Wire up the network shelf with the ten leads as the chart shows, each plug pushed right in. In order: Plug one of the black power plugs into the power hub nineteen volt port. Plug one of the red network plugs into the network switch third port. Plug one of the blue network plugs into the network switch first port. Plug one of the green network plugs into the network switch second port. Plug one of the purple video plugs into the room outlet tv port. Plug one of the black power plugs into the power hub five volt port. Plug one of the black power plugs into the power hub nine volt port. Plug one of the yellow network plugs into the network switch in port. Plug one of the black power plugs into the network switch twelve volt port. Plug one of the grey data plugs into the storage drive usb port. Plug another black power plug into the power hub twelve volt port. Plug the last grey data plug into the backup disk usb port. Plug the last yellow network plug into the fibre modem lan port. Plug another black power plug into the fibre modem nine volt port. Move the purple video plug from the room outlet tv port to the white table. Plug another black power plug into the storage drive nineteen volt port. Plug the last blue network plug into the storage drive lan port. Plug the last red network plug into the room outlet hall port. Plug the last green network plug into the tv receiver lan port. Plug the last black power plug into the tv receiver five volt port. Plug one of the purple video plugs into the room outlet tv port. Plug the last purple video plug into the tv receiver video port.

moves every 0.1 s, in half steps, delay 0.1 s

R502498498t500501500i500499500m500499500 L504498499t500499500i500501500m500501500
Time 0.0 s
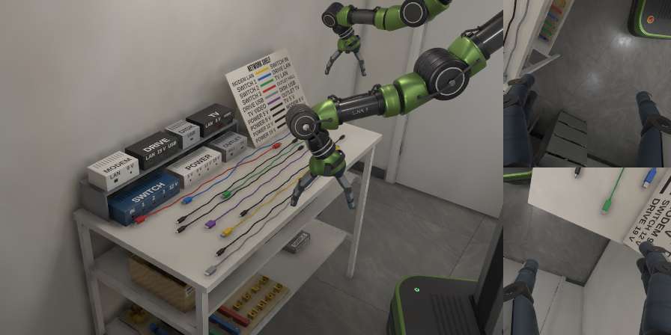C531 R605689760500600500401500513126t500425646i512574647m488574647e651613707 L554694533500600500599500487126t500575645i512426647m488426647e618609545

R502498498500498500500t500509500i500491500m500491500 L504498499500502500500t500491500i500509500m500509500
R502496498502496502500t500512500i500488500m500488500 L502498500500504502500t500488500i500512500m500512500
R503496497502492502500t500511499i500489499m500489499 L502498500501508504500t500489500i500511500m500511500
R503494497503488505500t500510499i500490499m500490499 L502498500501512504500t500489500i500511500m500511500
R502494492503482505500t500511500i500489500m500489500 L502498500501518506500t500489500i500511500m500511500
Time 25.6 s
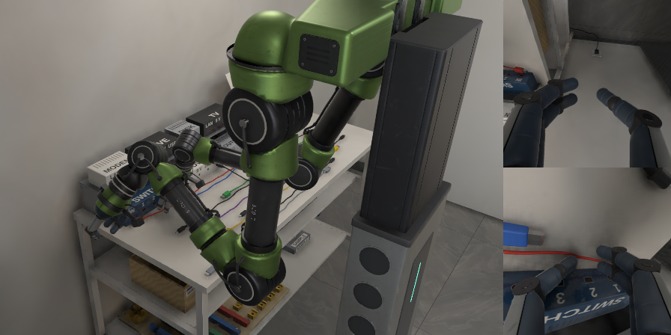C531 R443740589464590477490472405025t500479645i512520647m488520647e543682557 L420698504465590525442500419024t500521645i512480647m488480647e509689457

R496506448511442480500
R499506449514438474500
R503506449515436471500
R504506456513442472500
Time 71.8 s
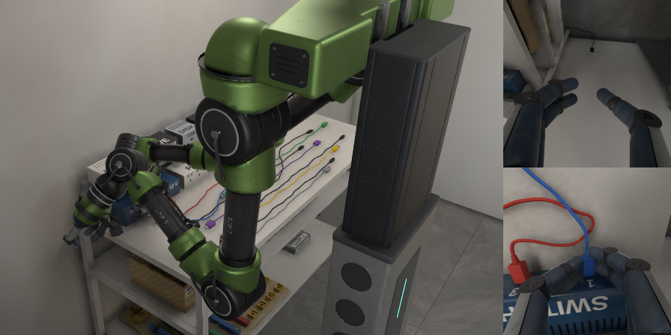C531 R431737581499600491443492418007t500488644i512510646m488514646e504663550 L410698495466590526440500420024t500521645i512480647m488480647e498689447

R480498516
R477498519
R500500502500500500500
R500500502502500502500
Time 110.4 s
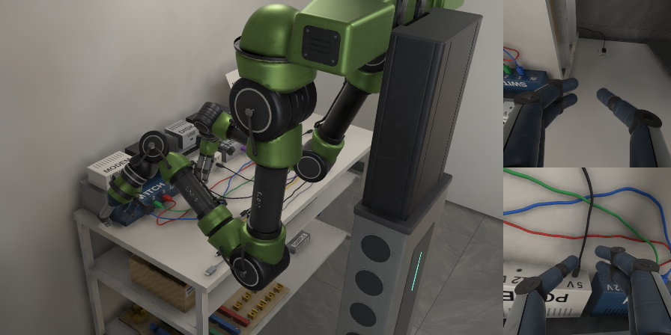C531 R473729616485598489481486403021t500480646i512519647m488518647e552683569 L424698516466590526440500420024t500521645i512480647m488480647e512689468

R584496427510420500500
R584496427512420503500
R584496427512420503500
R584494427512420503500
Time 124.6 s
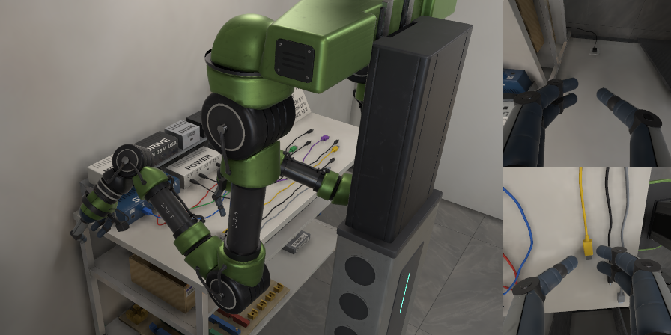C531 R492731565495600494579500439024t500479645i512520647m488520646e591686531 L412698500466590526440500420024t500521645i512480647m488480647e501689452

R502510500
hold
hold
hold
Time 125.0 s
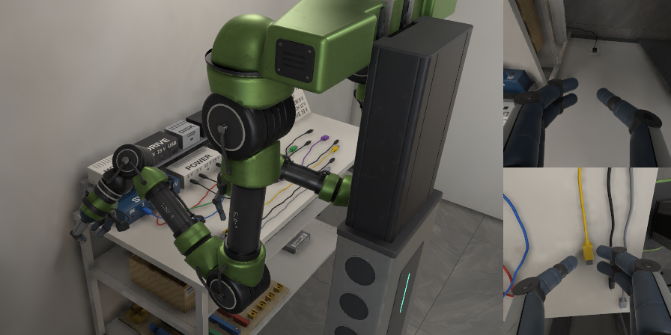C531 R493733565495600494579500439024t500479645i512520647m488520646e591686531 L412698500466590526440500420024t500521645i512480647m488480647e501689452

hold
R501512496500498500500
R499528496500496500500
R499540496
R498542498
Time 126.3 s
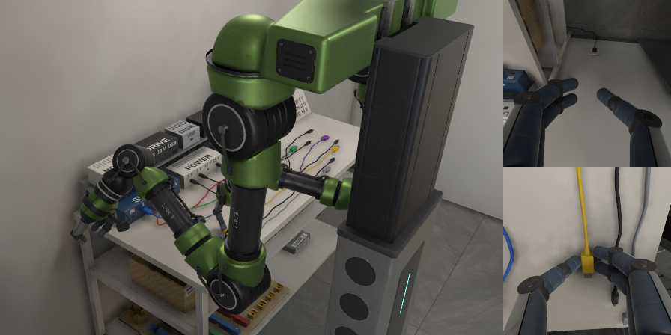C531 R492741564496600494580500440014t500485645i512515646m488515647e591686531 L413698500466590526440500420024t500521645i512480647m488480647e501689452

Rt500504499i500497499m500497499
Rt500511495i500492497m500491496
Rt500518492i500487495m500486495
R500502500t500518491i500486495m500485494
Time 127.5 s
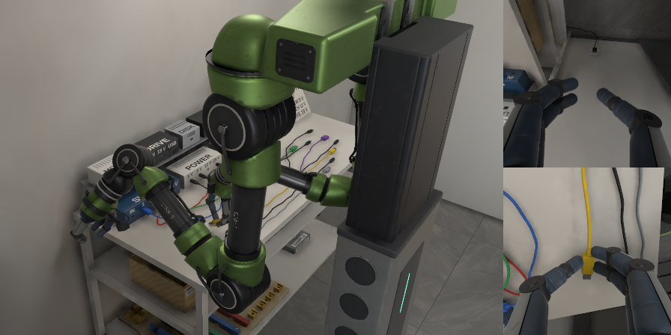C531 R483732564494600494562499422009t500487644i512513646m488514646e581688536 L413698500466590526440500420024t500521645i512480647m488480647e501689452

R375498498498588500500t500513494i500490496m500487495
R375498498498588500500t500515493i500488495m500486494
R375498498498590500500t500515493i500487495m500485494
R375498498498588502500
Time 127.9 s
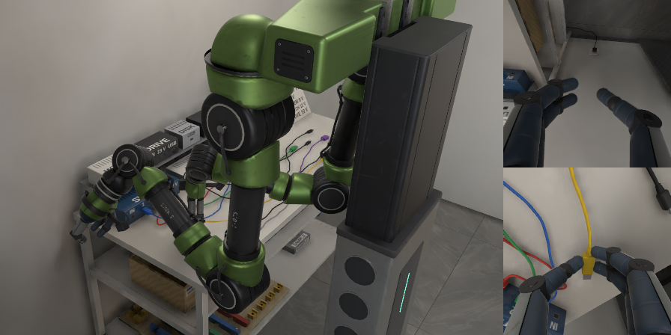C531 R461732564492600495514496401009t500488644i512513646m488514646e550687540 L412698500466590526440500420024t500521645i512480647m488480647e501689452

R373500500498588502500t500516493
R376502503498586500500
R389510512498572500500
R407520520498554500500
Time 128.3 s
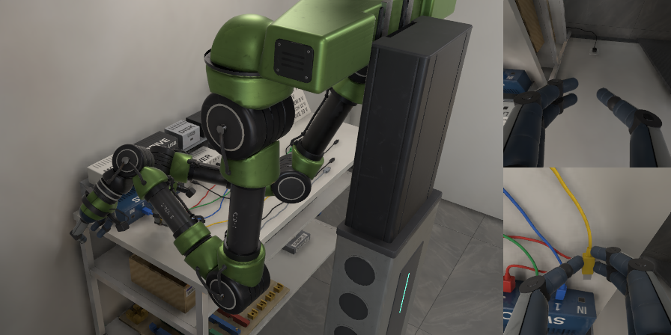C531 R441733564490599498467495406009t500488644i512513646m488514646e524677542 L412698500466590526440500420024t500521645i512480647m488480647e501689452

R435522524498534500500
R460520522500520502500
R480512514500510502500
Rt500514494i500489496m500488495
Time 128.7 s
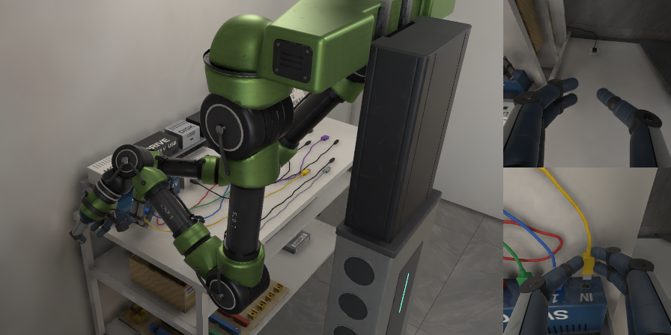C531 R431736566491600499450494413009t500488644i512513646m488514646e513670543 L412698500466590526440500420024t500521645i512480647m488480647e501689452

Rt500511496i500492497m500490497
hold
Rm500490496
Ri500491497
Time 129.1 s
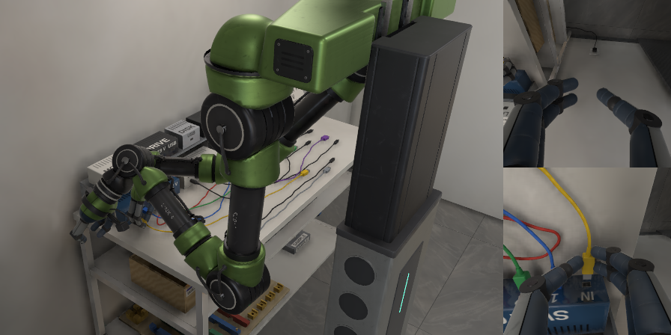C531 R430737567490599499449494414009t500487644i512513646m488514647e512669544 L412698500466590526440500420024t500521645i512480647m488480647e501689452

R504498501
R501498504498494498500
R500498510497488495500
R495496513497488495500
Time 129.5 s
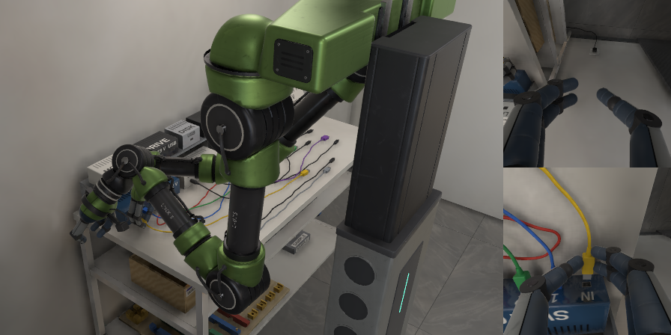C531 R430737568490600499450494414009t500487644i512513646m488514646e511668544 L412698500466590526440500420024t500521645i512480647m488480647e501689452

R493498513497492497500
R491498510
R490498508
R490498508
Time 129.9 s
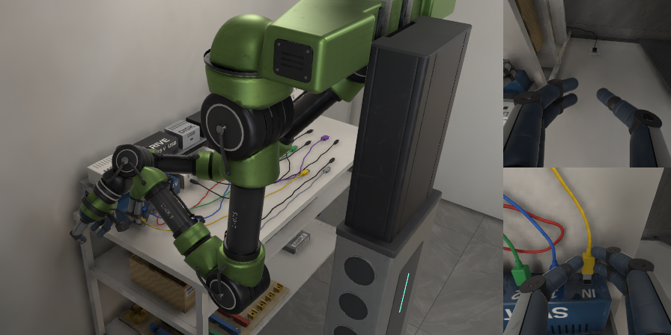C531 R428737569492600497453494412009t500487644i512513646m488514646e509667545 L412698500466590526440500420024t500521645i512480647m488480647e501689452

R492498508
R490498508
R490498508
R490498510t500512495i500490496m500489496
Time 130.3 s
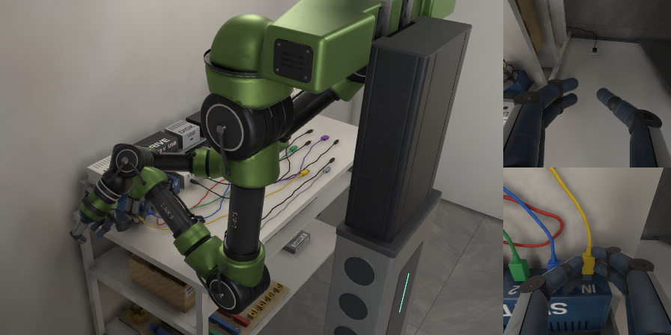C531 R427737570493600496454493412009t500488644i512513646m488514646e507665546 L412698500466590526440500420024t500521645i512480647m488480647e501689452

R489498512t500514494i500488495m500487495
R487498511t500515492i500487494m500486494
R487496513t500516492i500486494m500485494
R484496515
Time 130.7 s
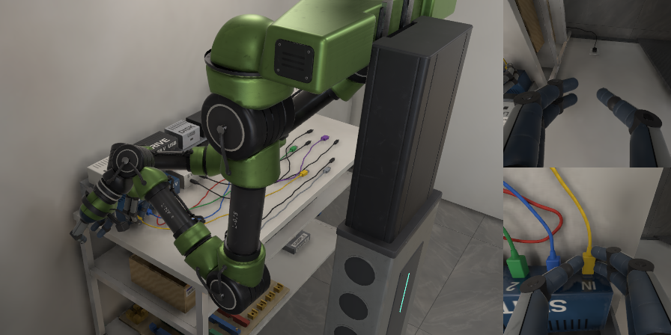C531 R425737571493600496454493412009t500488644i512514646m488514646e505663547 L413698500466590526440500420024t500521645i512480647m488480647e501689452

R482496516502500502500
R482496516
R482496514
R480496518
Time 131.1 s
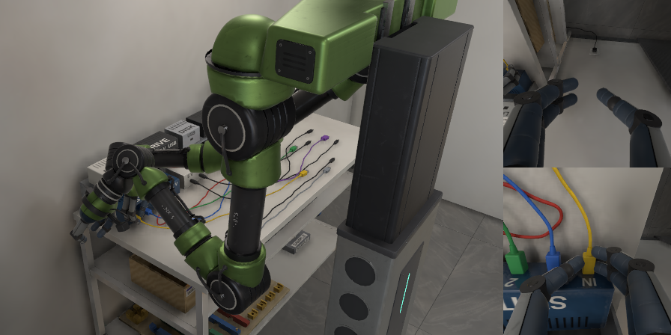C531 R424737572494600496454494411008t500489644i512514646m488514646e503661547 L413698500466590526440500420024t500521645i512480647m488480647e501689452

R475496519
R500500502500500500500
R500498500502502502500
hold
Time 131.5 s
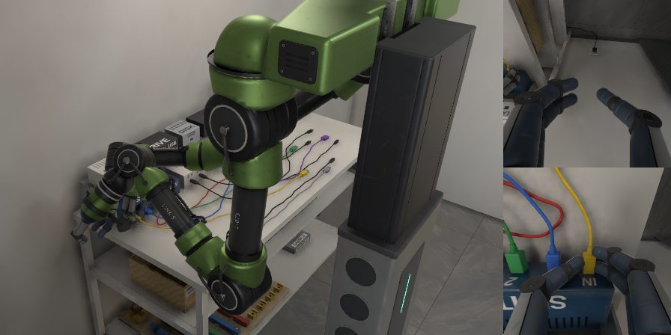C531 R424737572494600496455494411009t500489643i512514646m488514646e502659548 L413697499466590526440500420024t500521645i512480647m488480647e501689452

hold
hold
hold
R500496502501502504500t500515493
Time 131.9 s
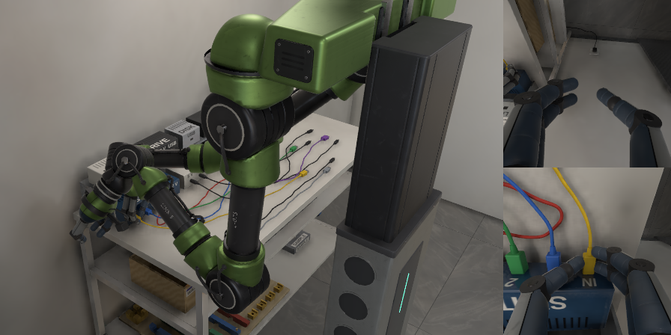C531 R424737572494600496454494411008t500489643i512514646m488514646e503661547 L412698500466590526440500420024t500521645i512480647m488480647e501689452

Rt500509496i500491496m500490496
Rt500499500i500500499m500499499
R502496500t500491502i500506500m500505500
R505484497502498500500t500490502i500506501m500506500
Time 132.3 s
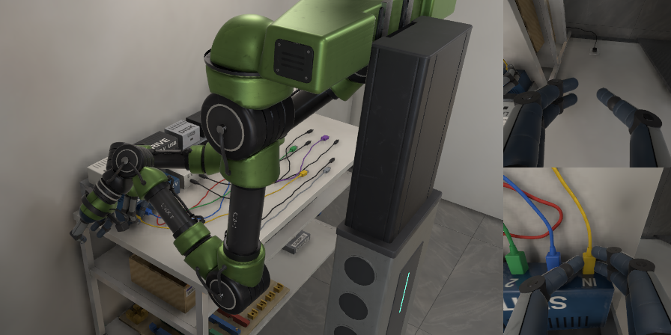C531 R425737572493600496454493412010t500488644i512514646m488515646e504662547 L412698500466590526440500420024t500521645i512480647m488480647e501689452

R512472492500494500500t500491502i500506501m500505500
R535458479500480500500t500497500m500502500
R562450469502466502500t500501500i500499500
R592458455502446502500t500507498i500495499m500495499
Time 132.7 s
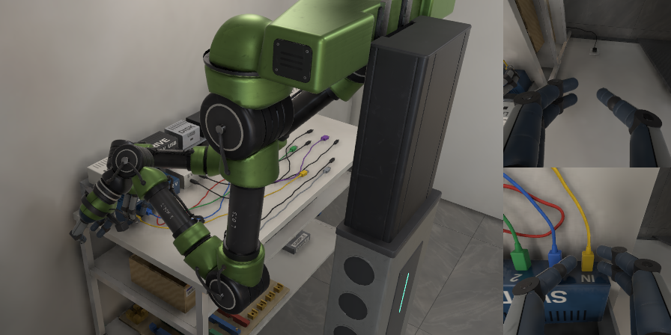C531 R426734571492600496457493410026t500478646i512521647m488520646e508665546 L412698500466590526440500420024t500521645i512480647m488480647e501689452

R615472446503432503500t500502500i500497500m500498500
R628486441503424503500t500506498i500495498m500495499
R635492440503420503500t500499501i500501500m500500501
R637494439503418503500
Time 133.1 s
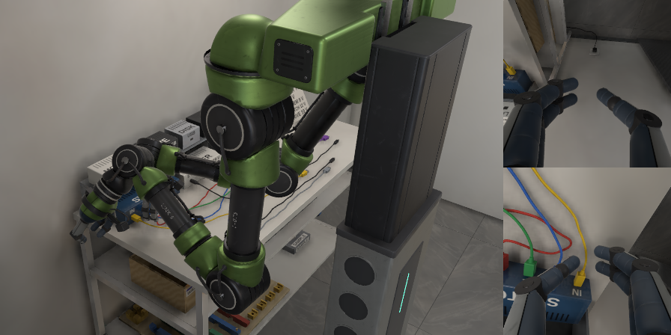C531 R443729563492600495492494400016t500484644i512516646m488517646e536683540 L413698500466590526440500420024t500521645i512480647m488480647e501689452

R637496439503416503500i500502501
R635496438503416503500
R635496438503418503500
R633496438503418505500
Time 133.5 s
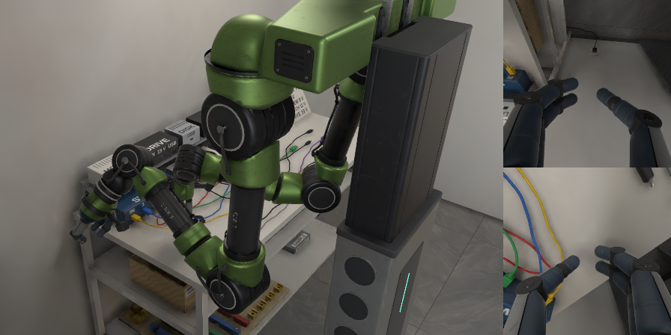C531 R464728553493600493537496407020t500481646i512518647m488518647e563688538 L412698500466590526440500420024t500521645i512480647m488480647e501689452

R631498440503420505500
R612506448503428505500
R589516459502442502500
R557524474500460500500
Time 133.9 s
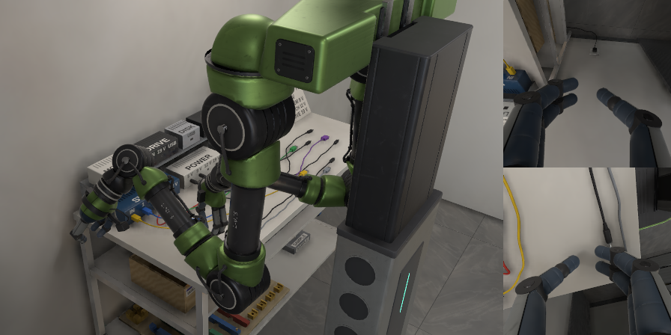C531 R484729545494600493571500430020t500481646i512518647m488518647e587687539 L413698500466590526440500420024t500521645i512480647m488480647e501689452

R530526486500478500500
R513520495
hold
hold
